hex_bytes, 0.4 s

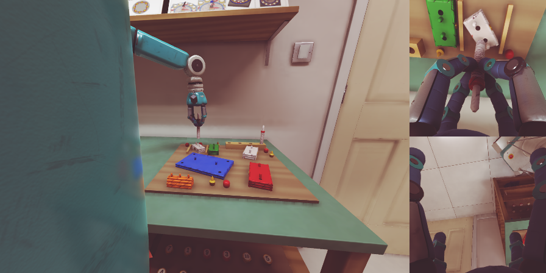R 367 -212 -329, 0 100 0, -51 0 86, 126, tips 0 -73 123, 72 0 123, 0 72 123, -72 0 123. L -27 105 571, 6 100 7, -73 9 -68, 8, tips 0 11 122, 10 0 123, 0 -11 122, -11 0 123. Base. Head 60 16. Camera 1035, 0 28 96, 100 0 0

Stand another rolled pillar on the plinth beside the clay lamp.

800800800800800800000800800800800800800800800800800800800528BB37DC7C0815841FFF800800800800800800800800800800800800800800800800800
